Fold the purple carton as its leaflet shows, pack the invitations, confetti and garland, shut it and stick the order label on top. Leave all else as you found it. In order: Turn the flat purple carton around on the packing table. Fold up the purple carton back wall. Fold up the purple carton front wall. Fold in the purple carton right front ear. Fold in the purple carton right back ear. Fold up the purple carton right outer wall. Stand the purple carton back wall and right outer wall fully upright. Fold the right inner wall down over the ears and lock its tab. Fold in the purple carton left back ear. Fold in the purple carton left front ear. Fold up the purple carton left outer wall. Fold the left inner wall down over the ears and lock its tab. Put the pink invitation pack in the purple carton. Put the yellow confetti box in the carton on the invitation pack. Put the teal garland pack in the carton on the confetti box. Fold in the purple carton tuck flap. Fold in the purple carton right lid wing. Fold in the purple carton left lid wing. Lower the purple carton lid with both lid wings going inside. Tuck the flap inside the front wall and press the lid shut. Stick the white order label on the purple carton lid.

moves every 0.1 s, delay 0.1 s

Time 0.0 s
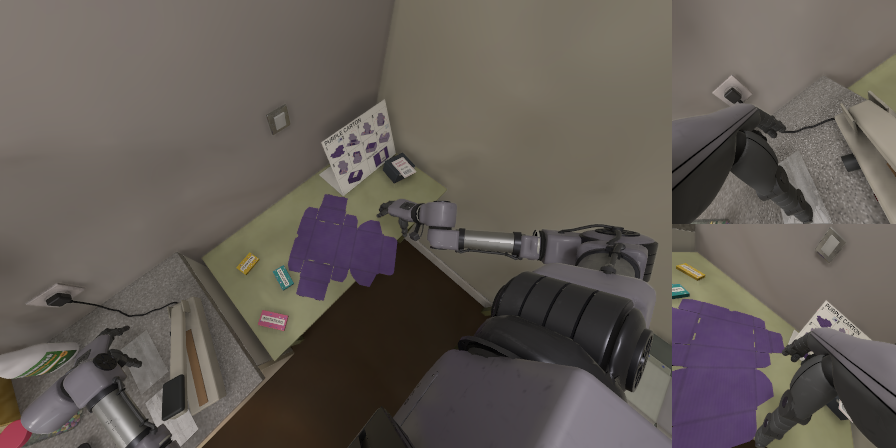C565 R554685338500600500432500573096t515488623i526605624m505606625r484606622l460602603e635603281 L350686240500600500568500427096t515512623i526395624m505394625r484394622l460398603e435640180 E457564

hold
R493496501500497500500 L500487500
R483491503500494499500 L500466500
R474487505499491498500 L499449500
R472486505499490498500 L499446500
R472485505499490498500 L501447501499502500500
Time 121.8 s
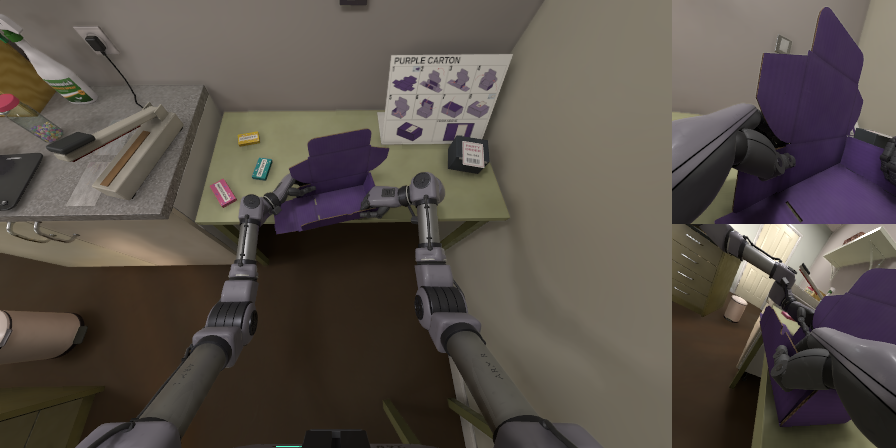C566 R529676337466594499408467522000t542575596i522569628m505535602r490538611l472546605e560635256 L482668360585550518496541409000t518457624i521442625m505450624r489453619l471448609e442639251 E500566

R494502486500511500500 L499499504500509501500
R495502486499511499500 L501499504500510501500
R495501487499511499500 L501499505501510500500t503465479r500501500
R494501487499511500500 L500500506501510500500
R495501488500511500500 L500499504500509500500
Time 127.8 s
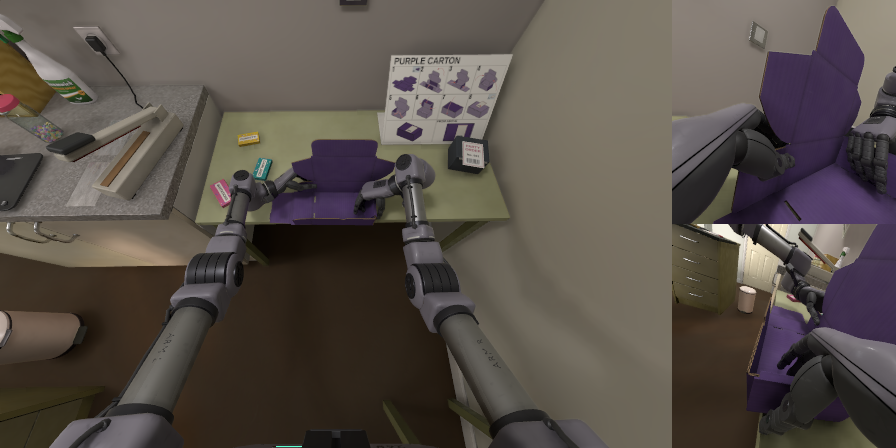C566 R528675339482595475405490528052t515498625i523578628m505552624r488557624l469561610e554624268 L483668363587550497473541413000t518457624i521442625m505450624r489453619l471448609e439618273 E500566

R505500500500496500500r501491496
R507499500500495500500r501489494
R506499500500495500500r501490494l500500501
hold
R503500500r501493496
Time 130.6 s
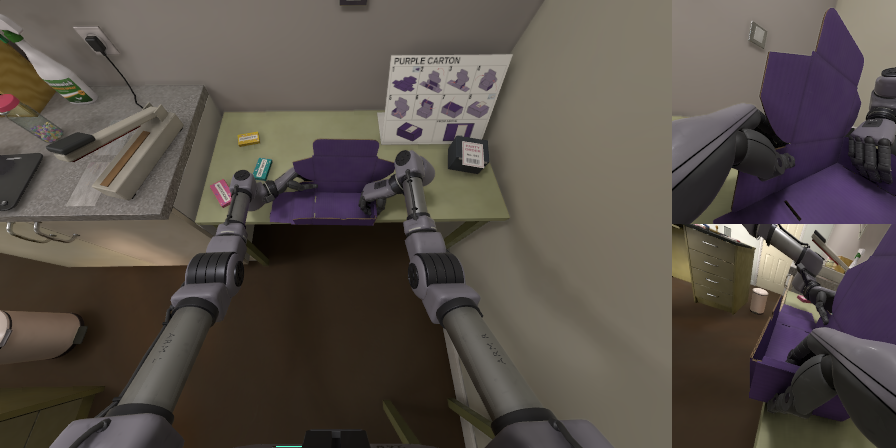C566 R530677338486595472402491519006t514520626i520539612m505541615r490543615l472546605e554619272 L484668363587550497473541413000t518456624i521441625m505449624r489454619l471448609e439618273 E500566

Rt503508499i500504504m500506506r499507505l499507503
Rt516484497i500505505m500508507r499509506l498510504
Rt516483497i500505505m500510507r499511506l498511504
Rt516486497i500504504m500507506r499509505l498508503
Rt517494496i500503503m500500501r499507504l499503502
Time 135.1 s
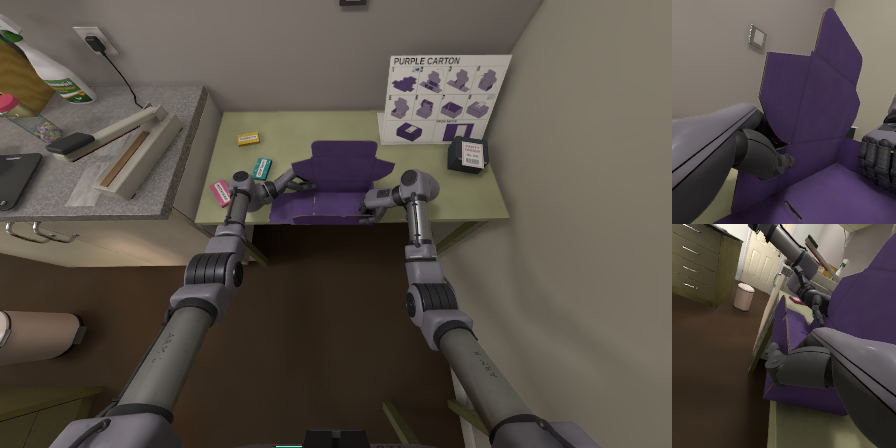C566 R530679335480597486405484527000t554570596i520546620m505547620r489550618l470557610e555633259 L483668363587550498473543414000t517457624i521442625m505450624r489453619l471448609e438619273 E500566

Rr501493500l501495499
R499514498r501492500l501494499
R499511498m500501501r501492499
R500508498m500502501r501492499
R500505499m500503501r501494500l500500499
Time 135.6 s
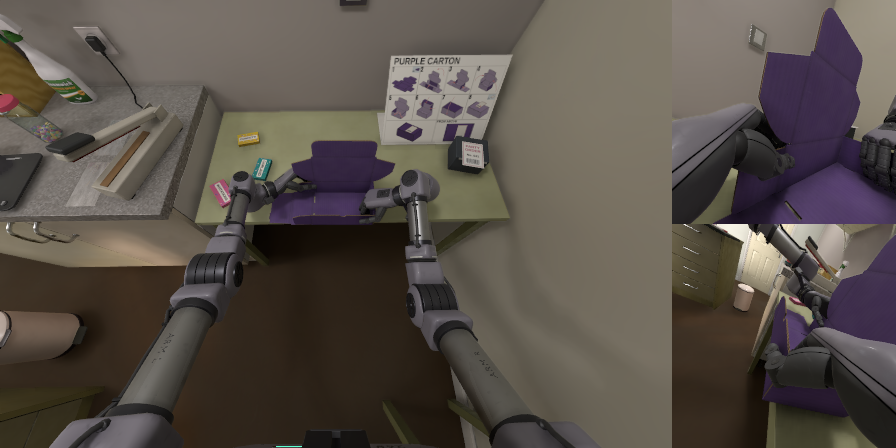C566 R530678335480597487405484526000t554569597i520546620m505546621r489547619l471553610e555633258 L483668363586550498473543414000t517457624i521442625m505450624r489453619l471448609e438619273 E500566

R500503500
R500503500
hold
hold
R499500500
R498497500 L501499499
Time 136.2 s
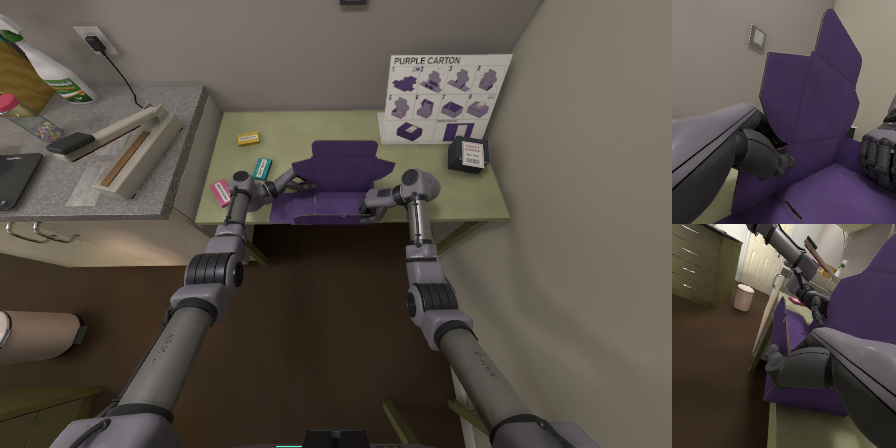C566 R530678335480597486405484527000t553569598i520546620m505548622r489546620l471554609e556633259 L483668363587550498473543414000t517457624i521442625m505450624r489453619l471448609e439619273 E500566

R497497500
Rm500498499r500505500l500501501
Rr499508500l500502502
Rr499508500
R499499502t508492505i501510505m500512504r499510501l498508501
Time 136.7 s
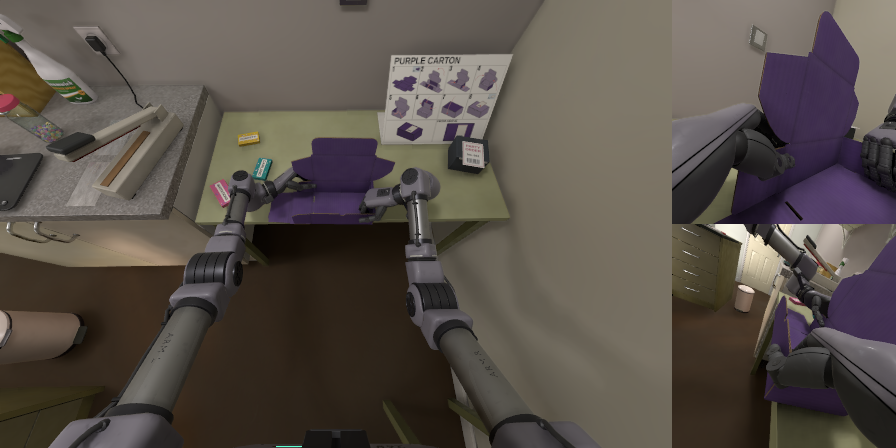C566 R530677334480597483405485527000t552570597i520546620m505547621r489551620l470557611e555633259 L482668363587550498473543414000t517457624i521441625m505450623r489453619l471448609e438618273 E500566

Rt521481505i501512504m500509501r499511502l498508500
Rt525472506i501511503m500509501r499512502l497515501
Rt526471500i501510501m500509500r499512501l497515500
Rt522481494i501511501m500511502r499512501l497515499 L501500500
Rt512502491i501511501m500512502r499509500l497515498
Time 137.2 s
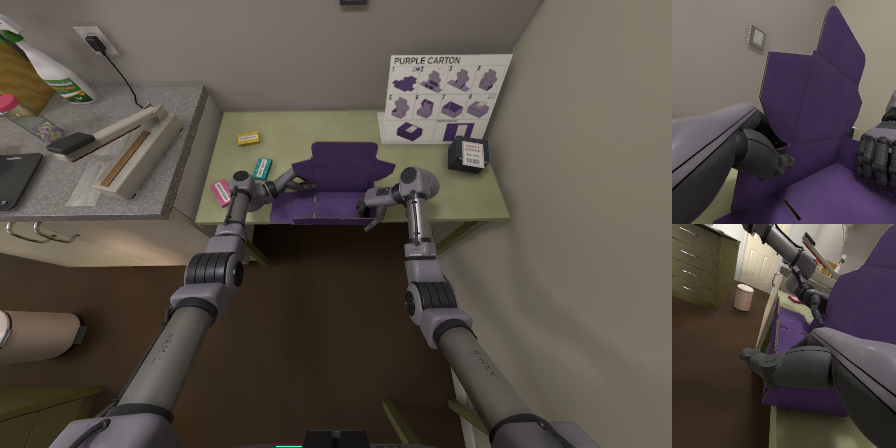C566 R530677335481597482405486529007t581539603i522562624m505561623r487569622l466574612e555632259 L483668363587550498473543414000t517457624i521442625m505450624r489453619l471448609e439618273 E500566

Rt497514497m500512502r499506500l497515497
Rt489515503m500508501r500504499l497514496
Rl497512495
Rt495503503m500501500l498508496
Rt494503503
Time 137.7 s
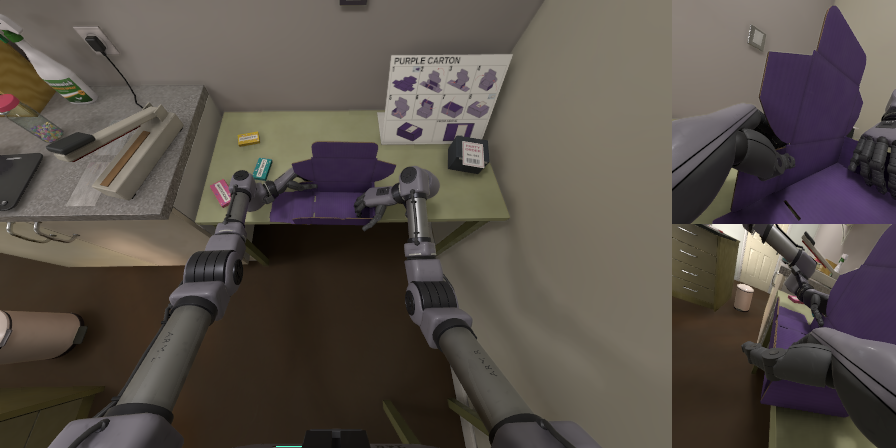C566 R530677335481596482405487529007t580551600i523571625m505574625r487577622l462596606e555632260 L483668363587550498473543414000t517457624i521442625m505450624r489453619l471448609e439617274 E500566

Rt492505502 Lt503465480r500501500
Rt491506502
Rt493504500
R500500500t497502499
R501489501502502501500t501501496
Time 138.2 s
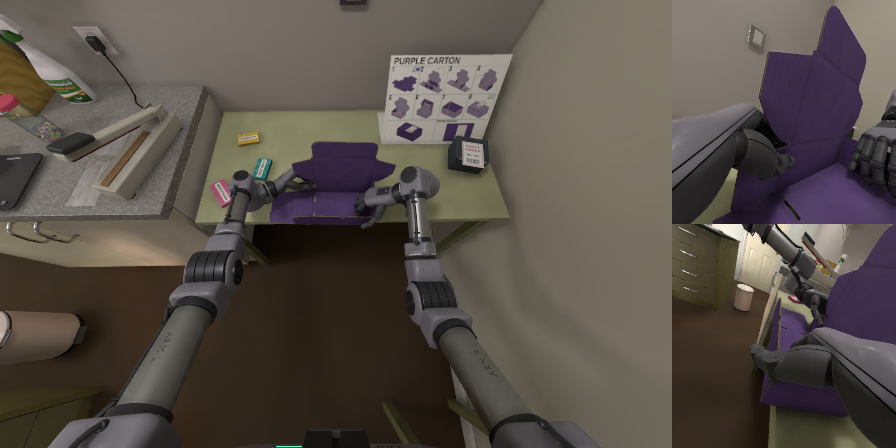C566 R530676335481596482405487529002t572556602i523571625m505574625r486578622l462596606e555632260 L483668363587550498473543414000t518457624i521442625m505450624r489454619l471448609e439617274 E500566

R504476501505503503500t505500495
R508471502509506505500t508498494
R510475502512507506500t507495501
R507485501509506505500t503495504
R503495500
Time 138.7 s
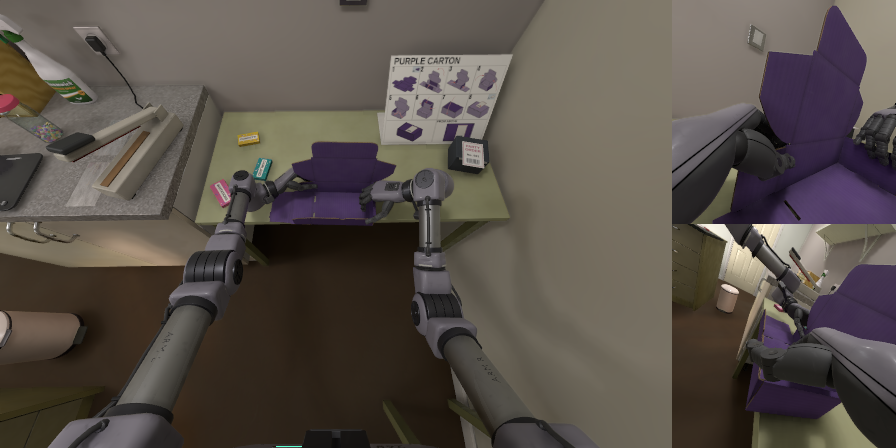C566 R532665336474596498409476534004t580553598i523571625m505574625r486578622l462596606e559636254 L483668363587550498473543414000t518457624i521442625m505450624r489454619l471448609e439617274 E500566

Rt499499503
hold
Rt501511495i502518501m500523503r498523500l497512493
Rt494537480i506559485m500579477r494566478l494526480
Rt478549474i507567473m500574475r494560477
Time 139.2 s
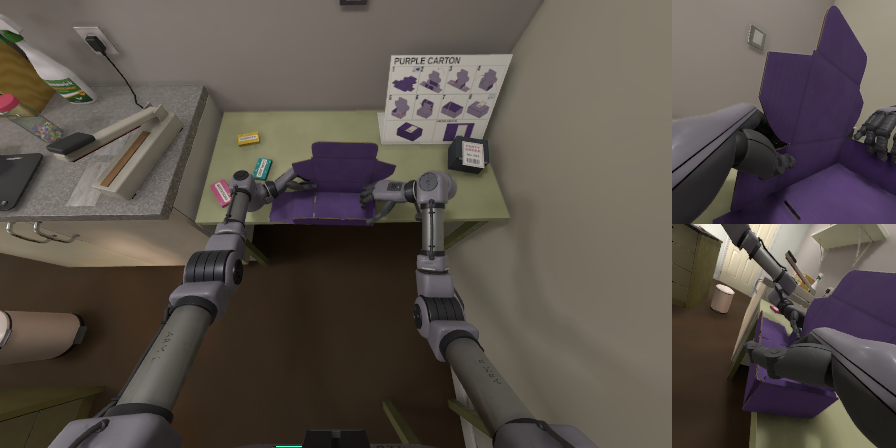C566 R533665336472596499410474535013t580557598i524582626m505589628r485592623l460602603e560638252 L483668363587550498473543414000t518457624i521442625m505450624r489454619l471448609e439617274 E500566

Rt478538481i505542478
Rt482518492i502515487r499509491
Rt495505498i501506493r500504496l500502498
Rt494503499i501506494r500502498l500502498
Rl500502498
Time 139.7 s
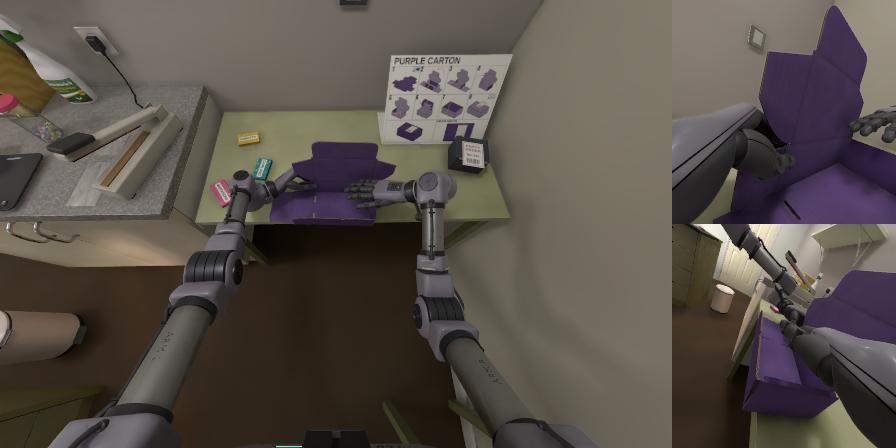C566 R533665336472596499410474535030t560602575i530640600m505653602r480645598l456622586e560638253 L483668363587550498473543414000t518457624i521442625m505450624r489454619l471448609e439617274 E500566

hold
Rt509495501
Rt503495504
Rt503494504
Rt502494505
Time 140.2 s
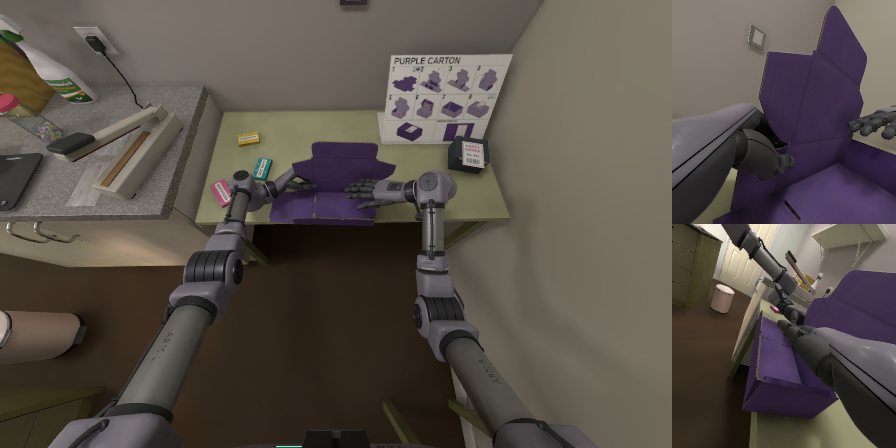C566 R533665336472596499410474535034t562599577i530643597m505653602r480645598l456623585e560638253 L483668363587550498473543414000t518457624i521442625m505450624r489454619l471448609e439617274 E500566

Rt502494505
Rt501491504
Rt502490505
Rt504487507
Rt508483510
